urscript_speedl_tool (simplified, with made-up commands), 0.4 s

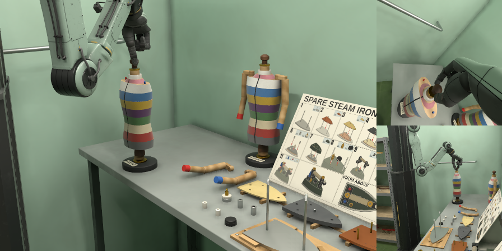R -184 221 1609, 1 100 0, 12 0 99, 11, tips 12 34 149, 28 74 150, 8 54 85, -14 50 75. Base. Camera 598, -1 27 96, 100 2 0

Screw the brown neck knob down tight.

speedl(in_tool([0.000, 0.000, 0.000, 0.00, 0.00, 0.00]), a=5)
rq_move(225)
set_thumb([-0.001, -0.036, 0.006])
set_index([-0.011, 0.036, 0.008])
set_middle([0.000, 0.000, 0.000])
set_ring([0.000, 0.000, 0.000])
set_base([0.000, 0.000, 0.000])
